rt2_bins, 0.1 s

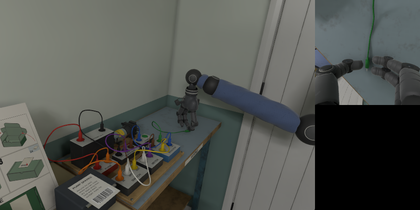R 718 -460 847, 0 0 -100, 51 -86 0, 20, tips 0 -22 159, 15 21 160, -15 20 160. Base. Camera 742 553 1304, 13 -94 -33, -98 -16 8

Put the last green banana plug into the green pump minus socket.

0 128 128 124 128 128 130 221 128 128 128 128 128 128 128 128 128 128 128 128
